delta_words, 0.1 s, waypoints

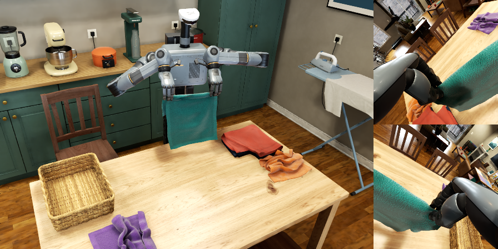R -65 748 1473, 1 100 0, 24 0 -97, 3, tips 16 32 123, 24 51 125, 6 51 126, -13 47 121. L 165 749 1534, 0 100 -1, -24 1 97, 3, tips 15 -26 124, 23 -45 123, 6 -47 124, -13 -48 121. Base. Camera 1915, 2 53 85, 100 -3 0

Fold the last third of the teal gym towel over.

R down 1 close 2t505533486i498477489m500488493r500501500 L left 1 close 3t506464486i499516492m500509495r500500500 B500500500
